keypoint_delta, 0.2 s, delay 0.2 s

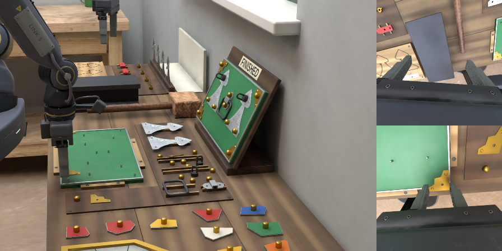R -280 551 1306, 0 100 0, 20 0 -98, 41. L -242 361 1895, 0 100 0, -13 0 -99, 110. Base. Camera 590, 0 32 95, 100 -1 0

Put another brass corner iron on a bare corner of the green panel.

R500506500502499493499499507 L500500500500500500500500500 B500500500
